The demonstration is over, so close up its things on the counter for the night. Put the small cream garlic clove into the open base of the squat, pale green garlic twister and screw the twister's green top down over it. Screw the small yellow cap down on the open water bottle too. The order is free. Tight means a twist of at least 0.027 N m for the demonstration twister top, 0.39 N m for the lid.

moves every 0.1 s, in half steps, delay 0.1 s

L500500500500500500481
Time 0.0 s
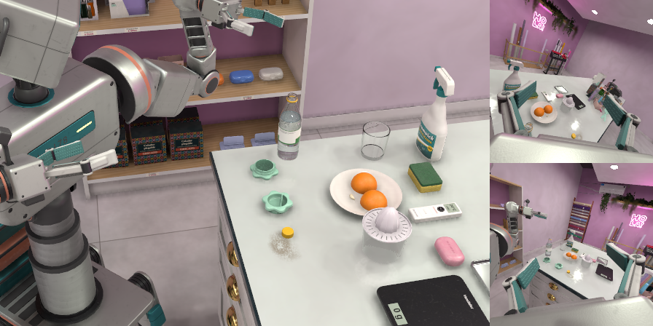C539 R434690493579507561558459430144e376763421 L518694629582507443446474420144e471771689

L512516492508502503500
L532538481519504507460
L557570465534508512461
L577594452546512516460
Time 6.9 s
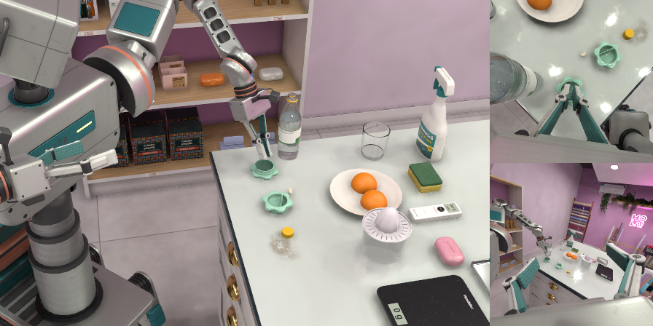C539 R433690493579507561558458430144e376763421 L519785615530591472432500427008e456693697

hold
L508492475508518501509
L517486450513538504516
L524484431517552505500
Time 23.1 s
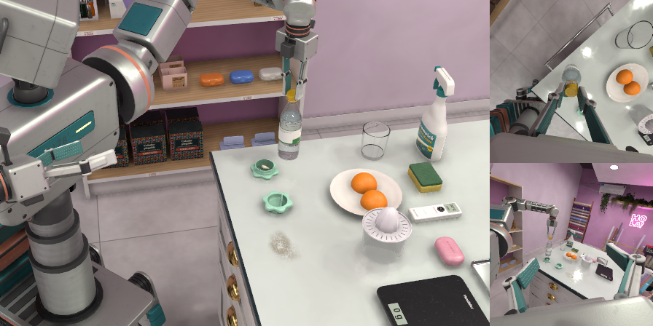C539 R433690493579507561558459430144e376763421 L538744634500600500562500422031e470685684

L500516500500646500500
L500516502500646500500
L500516502500646500500e499504504
L500516502500646502500e501506504
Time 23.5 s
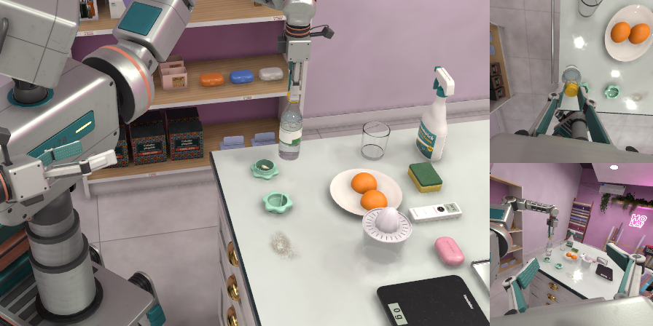C539 R433690493579507561558458430144e376763421 L538744634501600500487500401031e470683683

L500516502500646502500e502506502
L500516502500646502500e502504502
L500516502500646500500e500504502
L500516502500646500500e502504502
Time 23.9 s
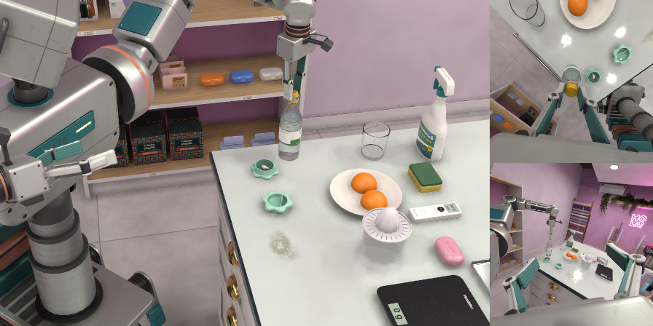C539 R433690493579507561558459430144e376763421 L538744633501600500420500440031e469683683

L500516502500640502500e502504502
L500516502502602502500
hold
L500516502500524502500
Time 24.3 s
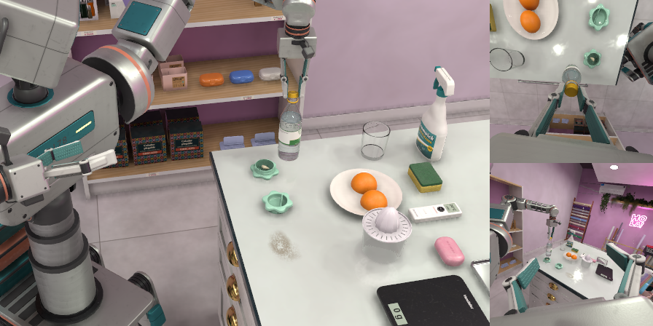C539 R433690493579507561558459430144e376763421 L538744633501600500400501504031e469682683

hold
hold
hold
L500510502
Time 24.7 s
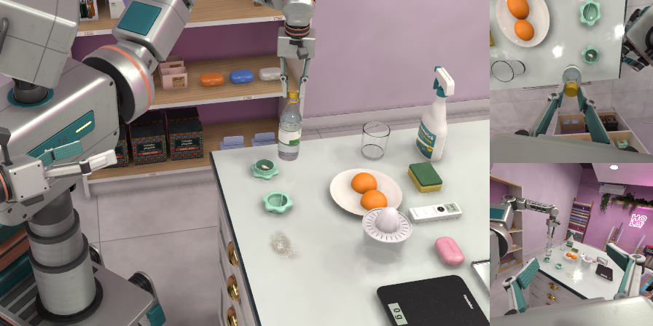C539 R433690493579507561558458430144e376763421 L538744633501600500401501510031e469683683

L500504502
L500498502
L500494502
L500492500
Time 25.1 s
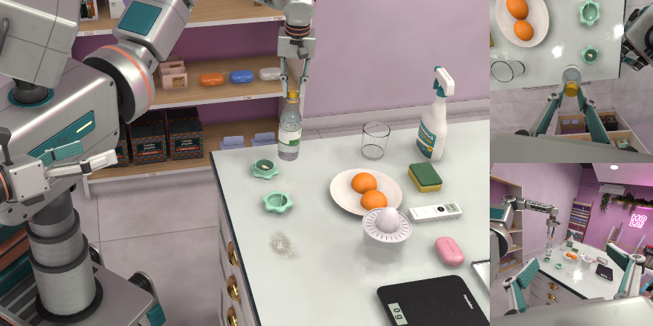C539 R434690493579507561558459430144e376763421 L538744634500600500401501511031e469682683

hold
hold
hold
hold
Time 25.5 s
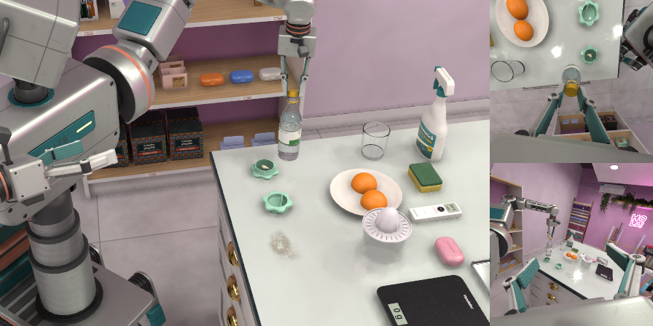C539 R434690493579507561558459430144e376763421 L538743634500600500401500511031e469682682

L500500498510500500500
L499502496518500499500
L499502494529500497500
L499504492531500497500
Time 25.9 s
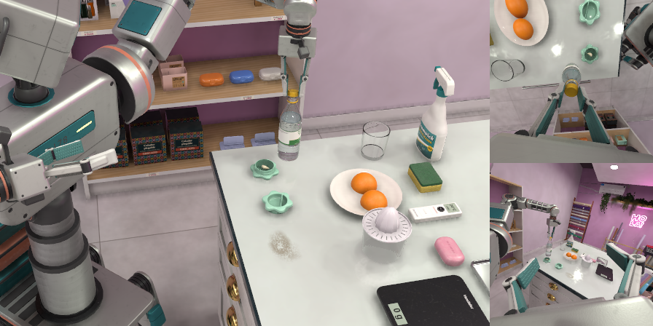C539 R434690494579507561558458430144e376763421 L538743633500600505401500511031e470678679

L499502494531500495500
L501504494529500497500
L501504496523500498500
L500504498514500498500
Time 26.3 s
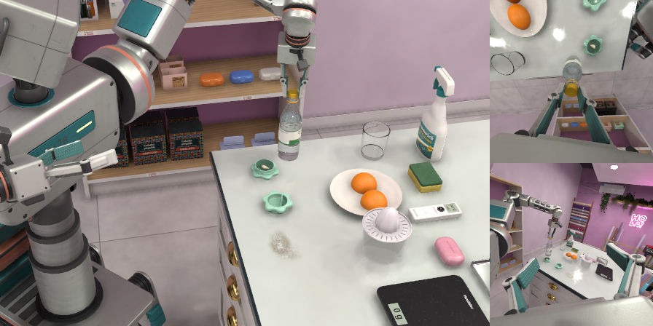C539 R434690493579507561558458430144e376763421 L538744632502597522401500511031e472671670

L500506500
L500508502
L500508502
L500508500
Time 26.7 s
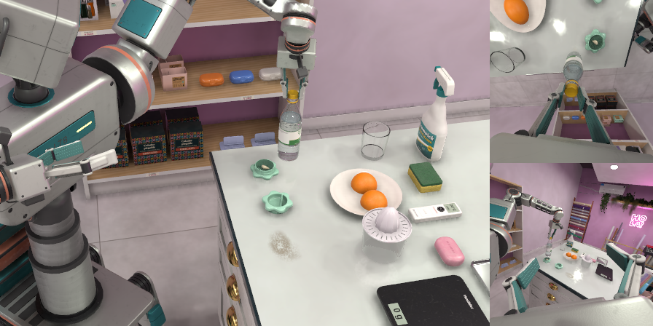C539 R433690493579507561558458430144e376763421 L538745632503596527401500511031e472671669

L500506500
hold
hold
hold
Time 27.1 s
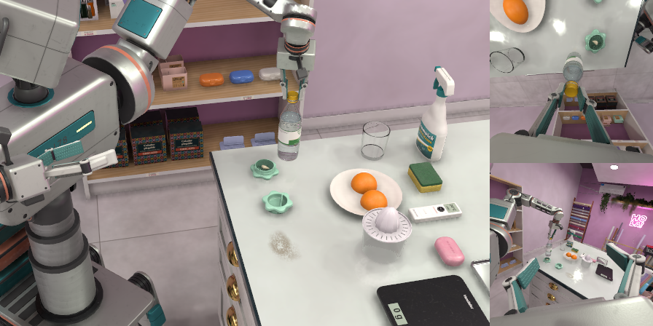C539 R433690493579507561558459430144e376763421 L538745632503596527401500511031e472671669

L500504500500500500517
hold
hold
L502504502
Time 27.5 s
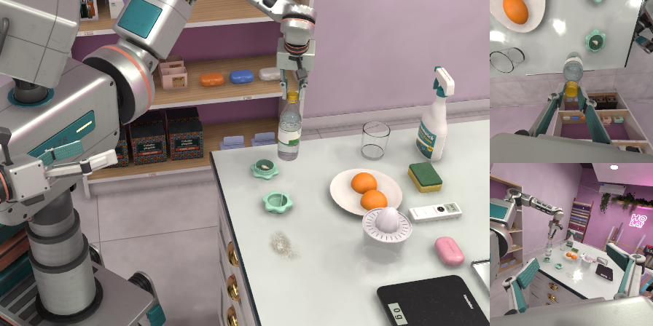C539 R433690493579507561558459430144e376763421 L538745632503596527401500510035e472671669

hold
hold
L500498500498498500500
L500498500490490500500
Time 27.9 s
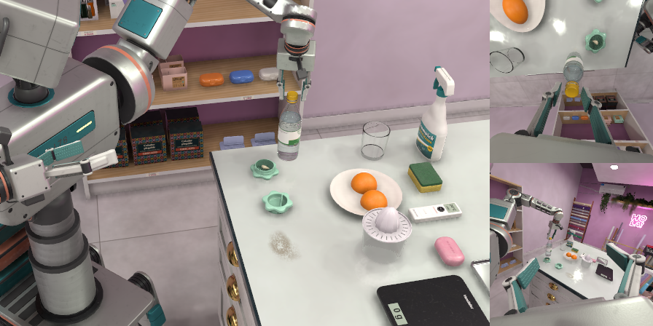C539 R433690493579507561558458430144e376763421 L538746632503596527401500511048e472671669

L500496502480476501500
L501496504470452499500
L501498506464428496500e494552560
L501500504466406494500
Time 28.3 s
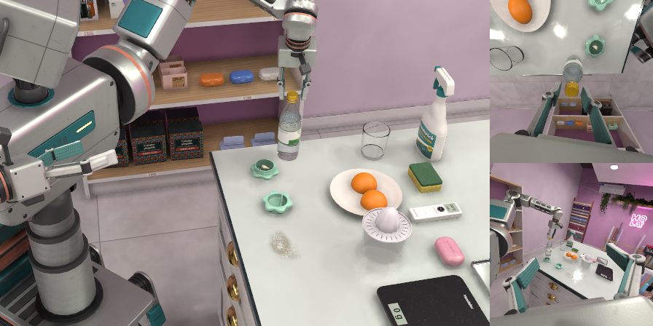C539 R433690493579507561558458430144e376763421 L538745633500599516400501495048e471676675

L499500504471392491500
L500500502483380493500
L500500500493372495500e496524524
L500500500498366498500
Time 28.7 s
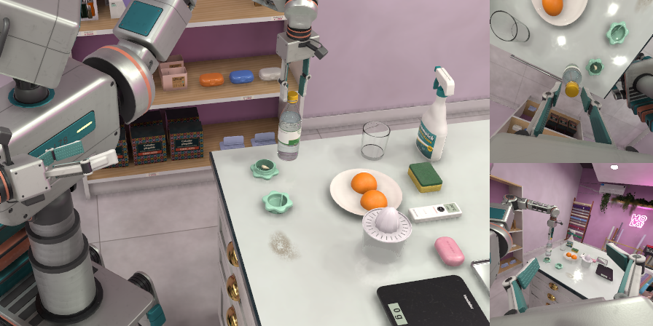C539 R433690493579507561558458430144e376763421 L538745633500600501421500439048e470682682

L500500498500364500500
L500500500500362500500
L498500500500362500500
L500500500500362500500
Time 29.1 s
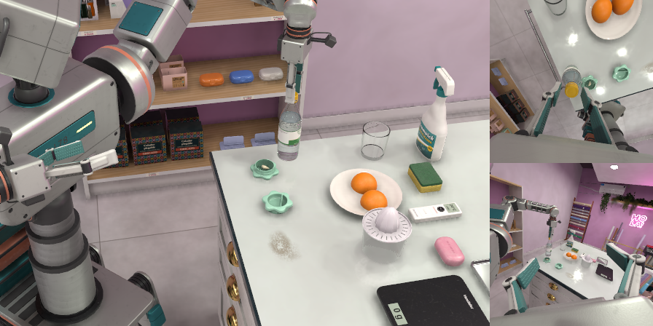C539 R434690493579507561558458430144e376763421 L538745633500600500484500401048e470683683

L500500500500362500500e503508505
L500500500500364500500
L500500500500364500500
L500500500500364500500
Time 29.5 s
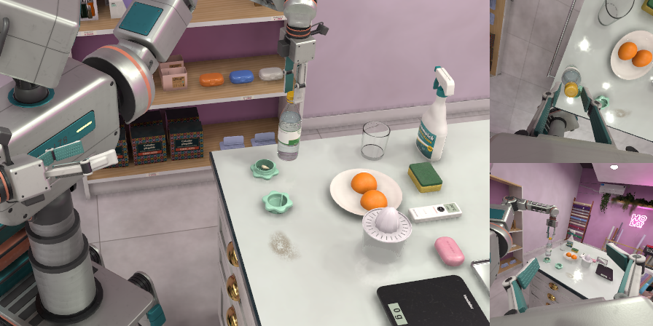C539 R434690493579507561558459430144e376763421 L538745633500600500556500417048e470684684

L500500500500362500500e504508503
L500500500500362500500
L500500500500362500500
L500500500500362500500
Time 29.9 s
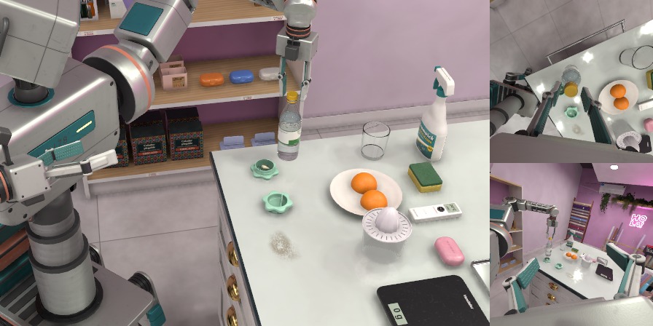C539 R434690493579507561558459430144e376763421 L538745633500600500598500479048e471686684

L500500500500364500500e506510503
L500500500500364500500
L500500500500370500500
L500502500500398500500
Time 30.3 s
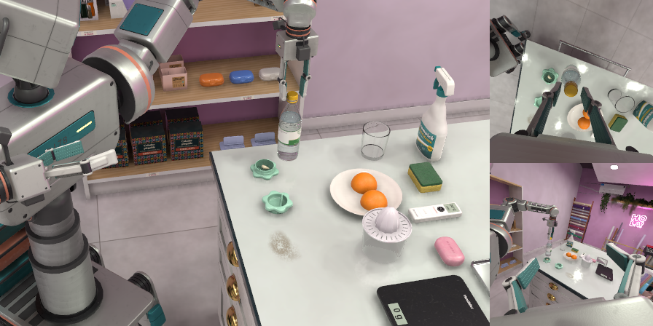C539 R434690493579507561558459430144e376763421 L538745633500600500586500551048e471687685

L500500500500434500500
L500500500500466500500
hold
hold
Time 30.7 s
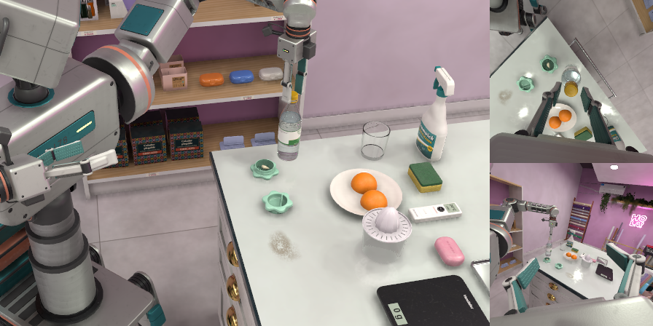C539 R434690493579507561558459430144e376763421 L538745633500600500560500580048e471687685

hold
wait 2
L498502500500500500467
hold
hold
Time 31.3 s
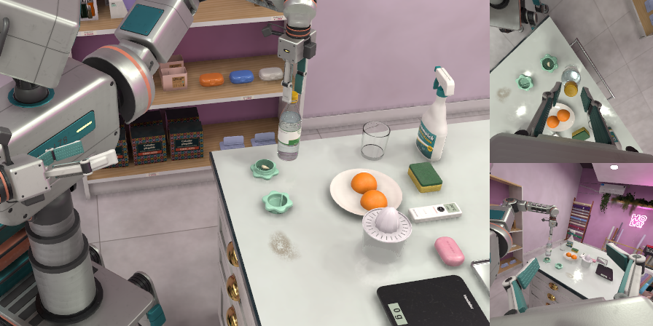C539 R434690493579507561558459430144e376763421 L538745633500600500560500580039e471687685

hold
hold
L500504500
L500508500500504500500
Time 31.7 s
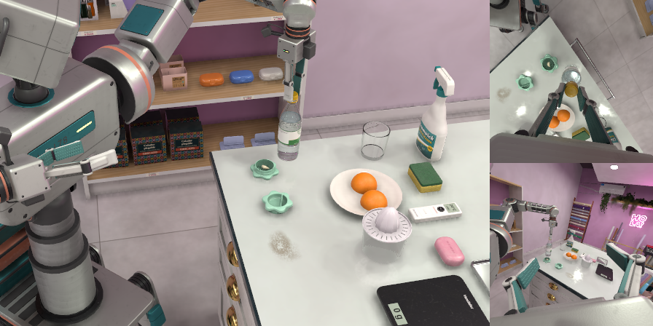C539 R434690493579507561558459430144e376763421 L538745633500600500560500580030e471687685

L500508500500516500500
L500510500500532500500
L500512500500544502500
L500512500500556502500e502506502
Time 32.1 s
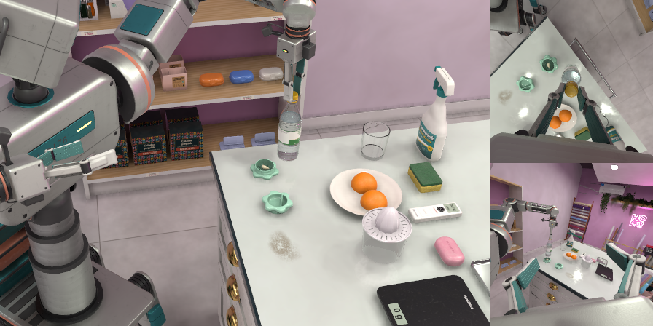C539 R433690493579507561558459430144e376763421 L538745633501600500567500574030e471687685

L500512502500582502500e502506502
L500512500500610500500e500504502
L500512502500630500500e498498500
L500512500502640500500e498496498
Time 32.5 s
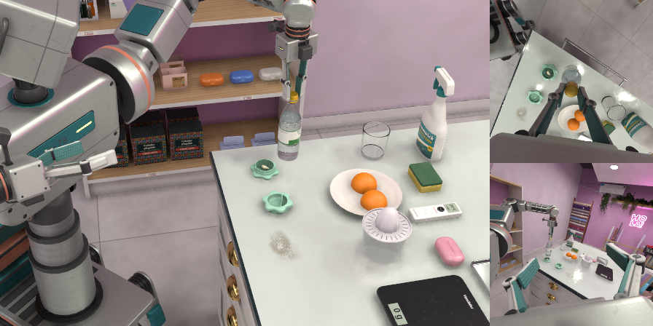C539 R433690493579507561558459430144e376763421 L538745633500600500593500537030e471687685

L500512500502644500500e498496498
L500512500502646500500e500496498
L500510502500646500500e498496500
L500510502500646500500e498496500
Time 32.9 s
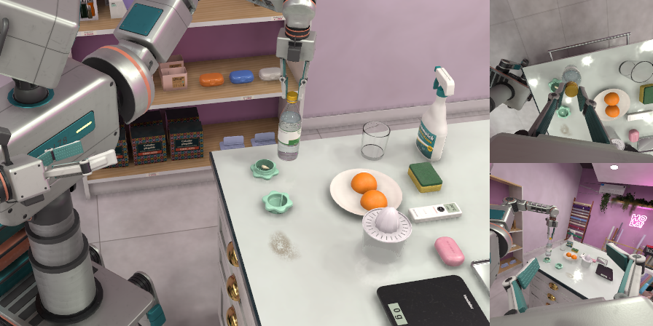C539 R433690493579507561558459430144e376763421 L538745633500600500592500461030e471685684

L500510502500646500500e498498500
L500510500502646500500e500498498
L500510500502646500500
L500510500500646500500
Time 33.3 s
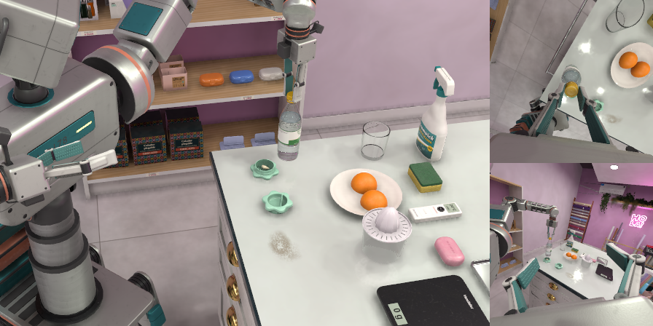C539 R433690493579507561558459430144e376763421 L538745633500600500536500407030e470684684

L502510502500646500500
L502510502500646500500
L500508500500646500500
L500508500500646500500e500502500
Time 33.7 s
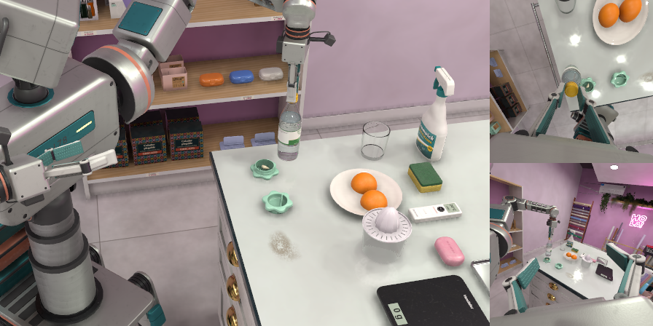C539 R433690493579507561558459430144e376763421 L538746633500600500458500409030e470683683

L500508500500646500500e502504502
L500508500500646502500e502504502
L500508500500646502500e502502500
L500508500500638502500
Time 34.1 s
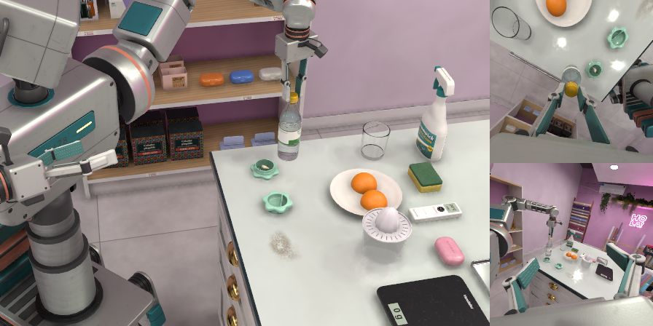C539 R433690493579507561558459430144e376763421 L538746633500600500406500466030e470683683

L500508500500600500500
L500508500500558500500
hold
hold
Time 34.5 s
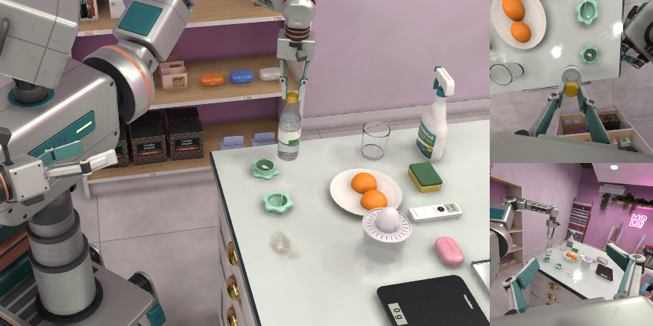C539 R433690493579507561558459430144e376763421 L538746633501600500402501518030e469683683

hold
hold
R521520518501500504496 L500482500
R543540534503498509490 L498456498
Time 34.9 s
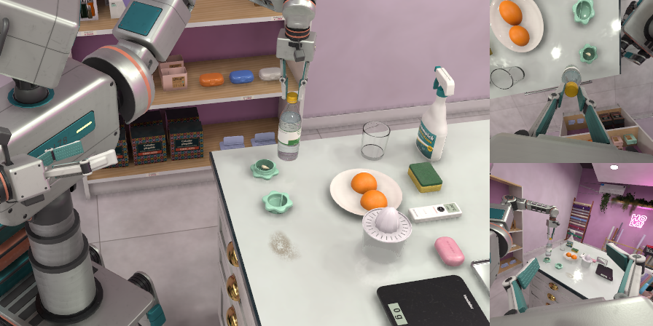C539 R433690493579507561558459430144e377763421 L538746633500600500402500520030e469683683

R572566555504496513500 L487434480
R586582565504496515493e540546541 L471426456
R595594575503496517500e547550549 L451432429
R600600580505498517495 L440444411
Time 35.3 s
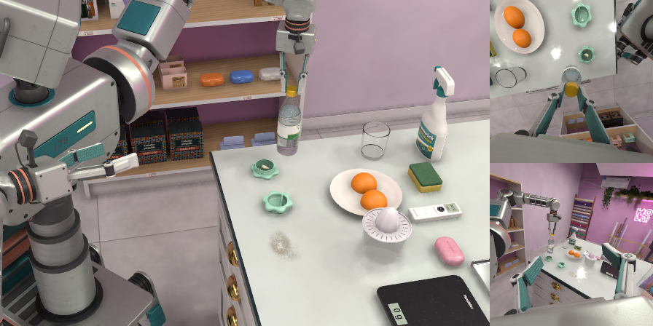C539 R444700502577511563562464430127e382769426 L535737629500600500402500520030e467676679

R601602586505498519500 L432458399
R597602587505498519497 L427470392
R592602591505498519500 L424486388e508478467
R587602596505498519497 L424500388
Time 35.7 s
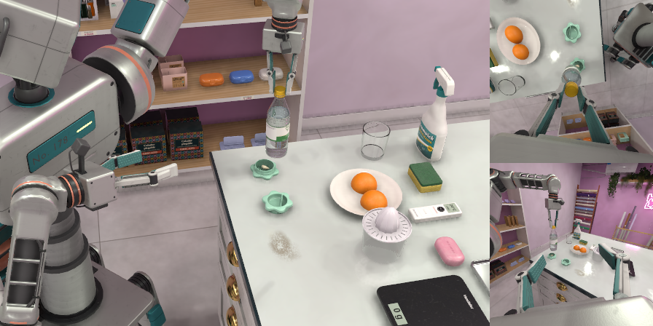C539 R460716515575517564566472431119e390777435 L525730613501600501402500520030e466670673

R584602600505498519500e548548575 L423518390
R574598600505498519500e542542572 L428526396
R550572574e523512532 L448524426498500502500
R527540543e503474482 L471514458
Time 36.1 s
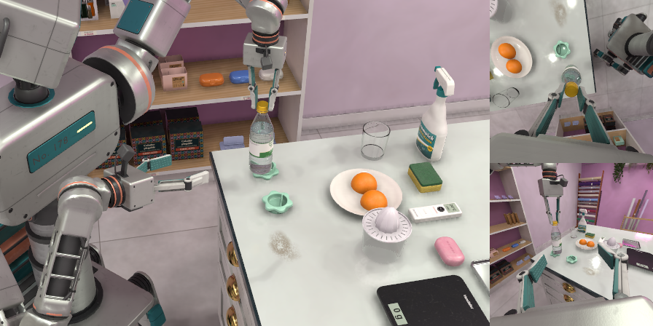C539 R474732531571523566570481431116e397783446 L513733596501600501402500520030e469668667

R510514514500500502500e488442441
Re482424428
Re480418428
Re479414432
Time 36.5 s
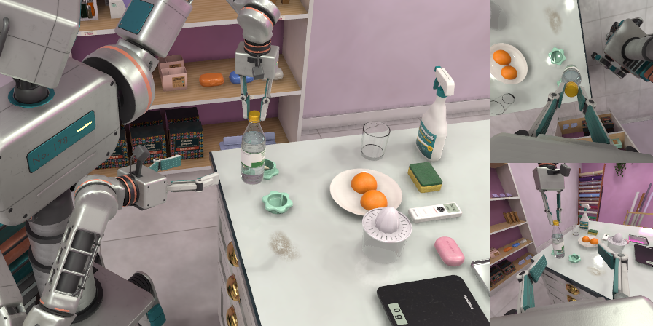C539 R476735535571524566570483431116e394773436 L510734593500600500402500520030e470668667

Re478410437
R500500500e479408444
R509516520501498504500e497424467 L490502486
R527548553503498509500e531462507 L476514463
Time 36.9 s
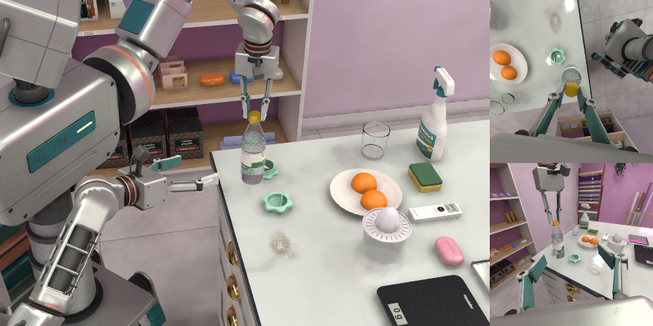C539 R476735535571524566570483431116e392759427 L510734593500600500402500520030e470668667

R544576587504498515500e563506549 L466520450
R552594610505498517500e580536579 L469520454
R553598619505498519500e582550593 L481510470
R550600624505498519500 L488504486
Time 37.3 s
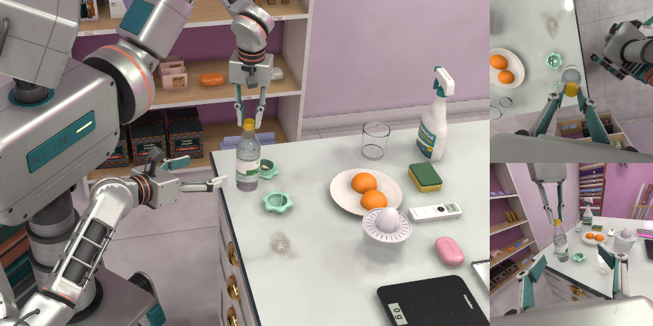C539 R483746547568528568572490432116e402761437 L506737586500600501402500520030e472666662

R551594620503498519500
R552584612502498514500 L498498498
R556568601502500511500
R558554589501500506500
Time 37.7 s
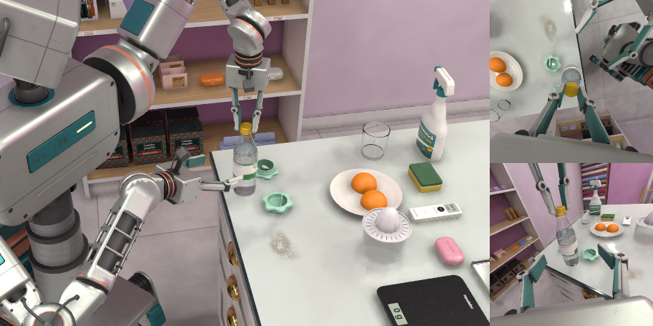C539 R491761566564533569574498433116e413768453 L505738585500600500402500520030e472667662

R561542581
R563534574
R558528565
R546518550e525498555
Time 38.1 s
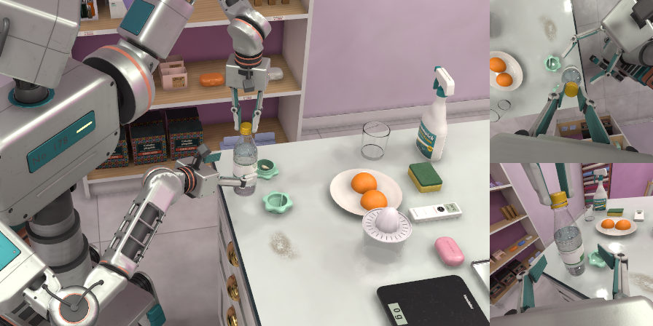C539 R501768580563534569574500433116e419771466 L505738585500600500402500520030e472666662

R531512534
hold
hold
hold
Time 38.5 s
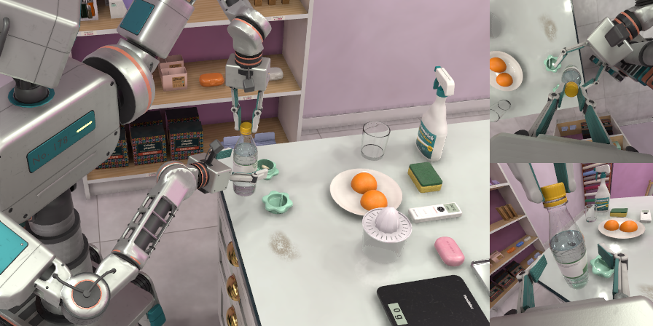C539 R506770585563534569574500433116e421770470 L505738585500600500402500520030e472666662

hold
R500500500500500500460
R500500500500500500460
R500500500500500500460
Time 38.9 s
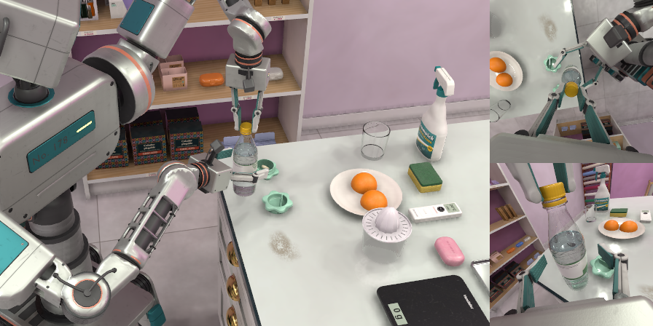C539 R506770585563534569574500432116e421770471 L505738585500600500402500520030e472666662

R500500500500500500460
R500498500500500500460
R500498500500500500479
hold
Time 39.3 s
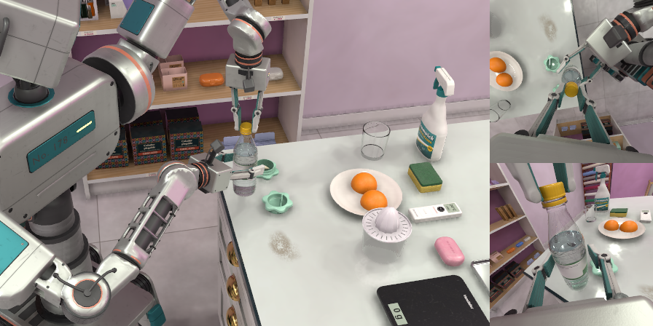C539 R506770585563534569574500432064e421770471 L505738585500600500402500520030e472666662

R500500500
L498498500500504500500
R500500500500500500495 L498498500500526500500
L498498500500554500500
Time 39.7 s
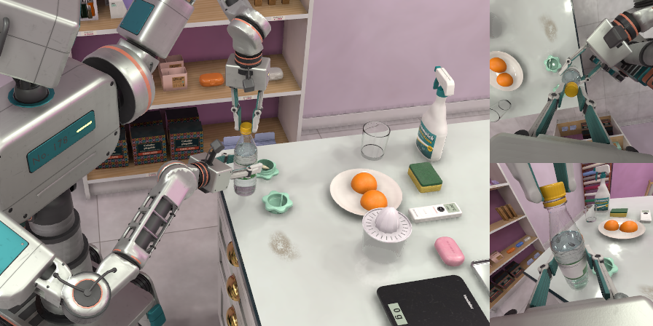C539 R506770585564534569574500432057e421770471 L505738585500600500402500521030e472667662

L498498500502574502500
L500498500502584502500
L500498500500588502500
L500498500500590502500
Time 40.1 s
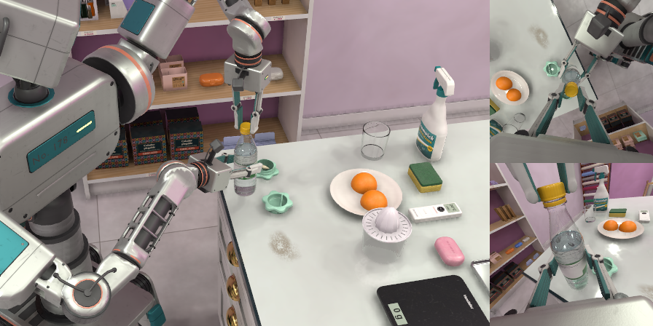C539 R506770585565534568573500431056e421771471 L505738585500600500417500555030e473668663

R498500500500496500507 L500498500500590500500
R498500500500496500505 L500498500502586500500
L498498500502562498500
L498498502502536500500
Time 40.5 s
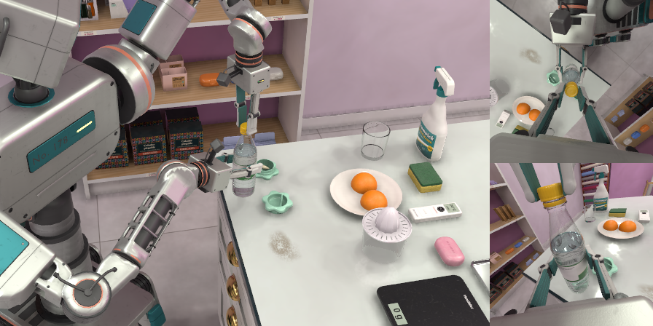C539 R506770585564534569573500432056e421771471 L505738584500600500451500587030e475669663

R498500500500498500500
hold
hold
hold
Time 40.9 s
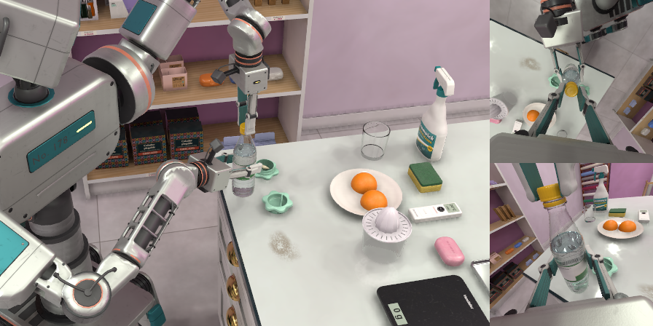C539 R506770585565534568573500431056e421771471 L505738585500600500459500591030e475669664

hold
hold
R500500500500496500540
R500500500500496500540
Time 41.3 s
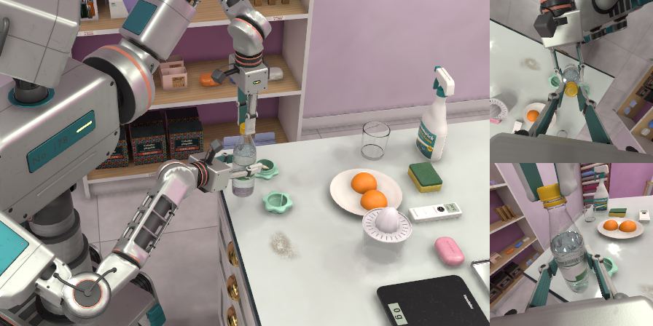C539 R506770585564534568573500431056e421771471 L505738585500600500459500591030e475669664

R500500500500496500540
R498500500500498500540
R498500500500498500536
hold
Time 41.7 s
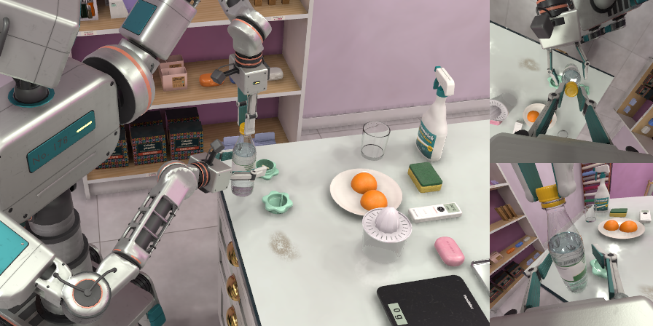C539 R506770585564534569574500432103e421770471 L505738585500600501460499592030e475669663

hold
hold
R490494488
R473486469
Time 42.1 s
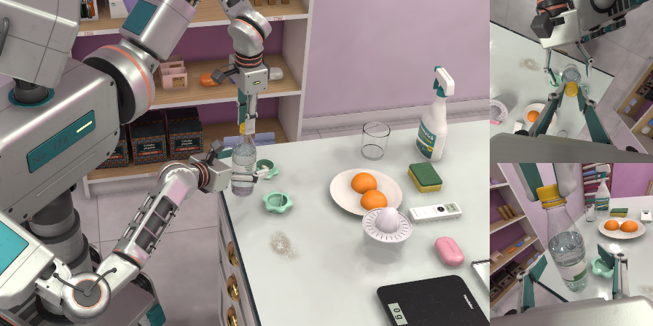C539 R506771585563534569574500433115e421770470 L505738585500600500460499592030e475669663

R453474445 L510492512500492500500e500508510
R438464424500500498500 L527484531500474500500
R432454413501500496500 L547474559500454500500
R433446407499500494500 L565466580500438498500
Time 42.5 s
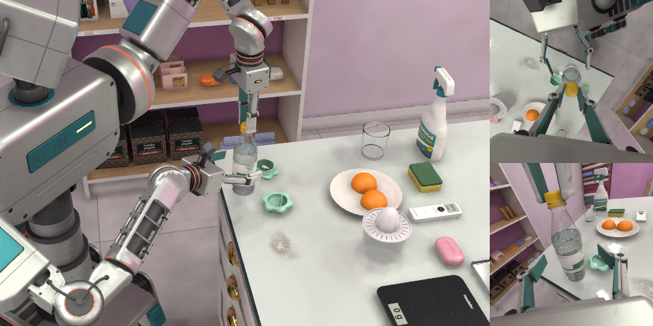C539 R499766576564534569574499432115e416770459 L507737587499600500454500589030e474671666

R439436404499500492500 L575462594500428498500
R444432401498502489500e449462406 L582464601502422498500
R450426402496502487500e446456410 L585474606502418498500
R454426403496502487500e444454413 L587484606502416498500
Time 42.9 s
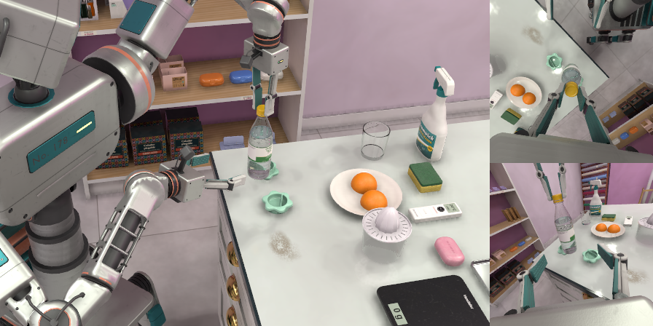C539 R489756561566531568573495432115e408765444 L519732602500600499423500564030e471672671

R458430412496500487500 L587498608502416498500
R464442425498500489500 L585510606502418498500
R473458445 L585522606502418500500e511528520
R484472465499500496500 L584530604502420498500e515530517
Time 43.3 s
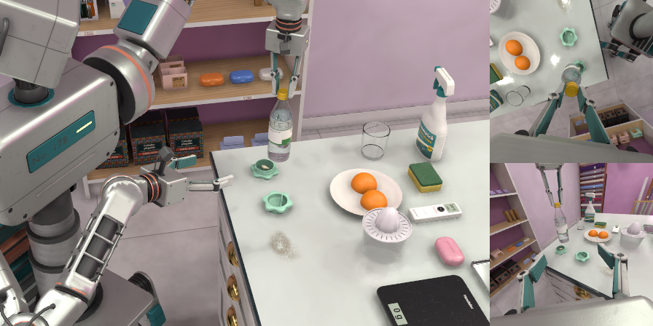C539 R482746547568528567572489431115e400760434 L533732619500600500403500524030e470675675

R491484482 L575536594502426498500
R497492491 L563542580502438498500
L545544556502456498500
L525546531
